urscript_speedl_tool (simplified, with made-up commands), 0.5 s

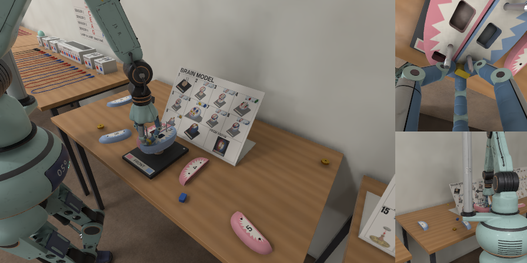R -162 482 617, 3 100 -2, 80 -3 -60, 14, tips 0 -18 146, 12 7 147, -13 6 148. Base. Camera 598, 2 58 81, 100 -4 0

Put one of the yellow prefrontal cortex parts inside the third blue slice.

speedl(in_tool([0.000, 0.000, 0.000, 0.00, 0.00, 0.00]), a=5)
rq_move(204)
set_thumb([0.000, -0.017, 0.000])
set_index([0.029, 0.010, 0.007])
set_middle([-0.029, 0.010, 0.007])
set_base([0.000, 0.000, 0.000])
